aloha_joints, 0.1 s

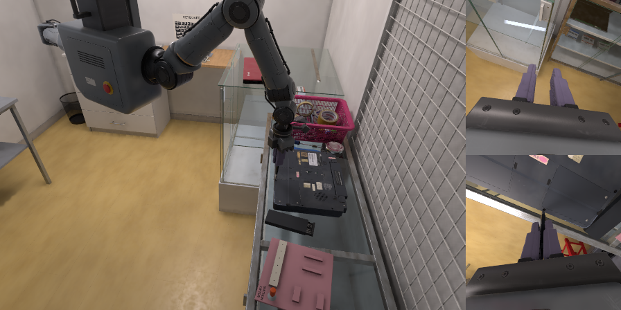R joints -1 137 -66 121 -16 17 -45, 162 -611 1081, 0 0 -100, -53 -85 0, 9. L joints 60 83 -64 123 -43 9 -104, 477 259 1164, 43 -61 -67, -82 -57 0, 26. Torso joints 544. Base. Camera -663 -917 1758, 68 42 -60, 53 -84 2
[1.052, 1.445, -1.111, 2.140, -0.748, 0.151, -1.823, 0.28, -0.016, 2.393, -1.156, 2.118, -0.272, 0.303, -0.785, 0.09, 0.544, 0.000, 0.000, 0.000]

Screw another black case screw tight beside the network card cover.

[1.052, 1.445, -1.111, 2.140, -0.748, 0.151, -1.824, 0.28, -0.016, 2.393, -1.157, 2.118, -0.271, 0.303, -0.786, 0.00, 0.544, 0.000, 0.000, 0.000]
